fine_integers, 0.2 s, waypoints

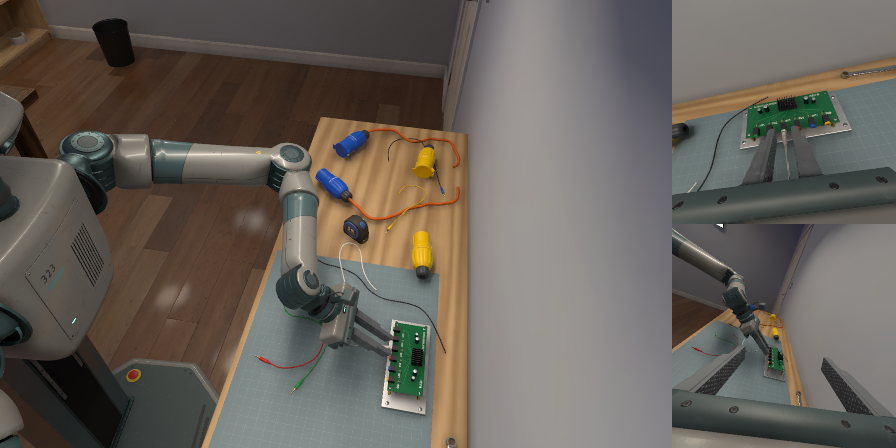R 666 -306 1072, 27 95 -18, 94 -22 25, 128. L 726 38 878, 72 -2 -70, -10 -99 -8, 26. Camera 654 -535 1852, -5 69 -72, 100 8 1
66555,-30635,107168,-14491,-14135,-14615,12800,72627,3752,87795,-28574,1953,-12125,2558

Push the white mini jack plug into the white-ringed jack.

66547,-30641,107145,-14492,-14149,-14619,12800,70687,3884,91166,-28603,1949,-12172,3927
